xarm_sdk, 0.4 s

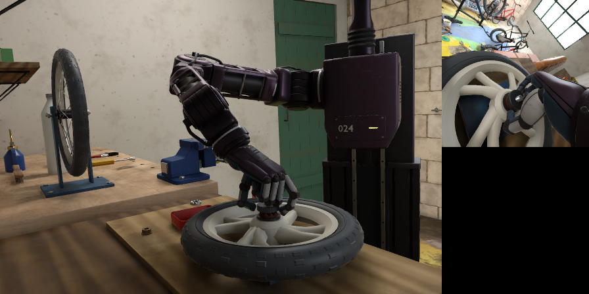R 503 -95 91, -1 -1 -100, -1 100 -1, 26, tips 13 13 91, 14 65 92, 5 38 53, -8 35 47, -19 34 43. Base. Camera 1036 119 278, -87 -48 -12, -48 88 -6
arm.set_servo_cartesian([502.9, -94.9, 91.0, -179.5, -0.4, -179.2])
arm.set_gripper_position(273)
arm.move_thumb(12.6, 12.8, 90.5)
arm.move_index(13.9, 64.8, 92.1)
arm.move_middle(5.1, 37.8, 52.7)
arm.move_ring(-8.1, 34.5, 46.9)
arm.move_little(-18.5, 33.8, 43.2)
base.move(0.0, 0.0, 0.0)

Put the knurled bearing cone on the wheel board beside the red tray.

arm.set_servo_cartesian([504.0, -93.7, 91.8, -180.1, -0.1, -213.4])
arm.set_gripper_position(261)
arm.move_thumb(12.6, 12.9, 90.6)
arm.move_index(12.9, 64.8, 91.1)
arm.move_middle(5.1, 36.1, 59.9)
arm.move_ring(-8.1, 33.5, 51.5)
arm.move_little(-18.0, 32.5, 49.3)
base.move(0.1, -0.1, 0.0)
